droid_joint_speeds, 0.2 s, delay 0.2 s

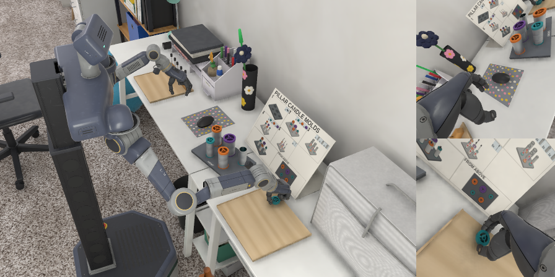R joints 52 56 -69 58 59 -51 -14, 625 -361 28, 0 0 -100, 98 20 0, 33, tips 15 21 124, 24 70 125, 7 70 126, -10 40 66, -22 39 59. L joints 84 53 -70 108 67 -81 -15, 441 329 163, 0 0 -100, -91 42 0, 55, tips 15 -12 125, 24 -82 125, 6 -81 125, -10 -40 66, -22 -39 59. Torso joints 521. Base. Camera -19 -1336 1323, 26 72 -65, 94 -35 -1

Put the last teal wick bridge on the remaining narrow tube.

[0.03, 0.06, -0.08, 0.49, -0.27, -0.23, 0.35, 0.82, 0.000, 0.000, 0.000, -0.002, -0.007, 0.000, -0.005, -0.007, -0.001, 0.000, 0.001, -0.013, 0.000, 0.005, -0.008, 0.00, 0.00, 0.00, 0.00, 0.00, 0.00, 0.00, 0.43, 0.000, 0.000, 0.000, 0.000, 0.000, 0.000, 0.000, 0.000, 0.000, 0.000, 0.000, 0.000, 0.000, 0.000, 0.000, 0.000, 0.000, 0.000, 0.00]
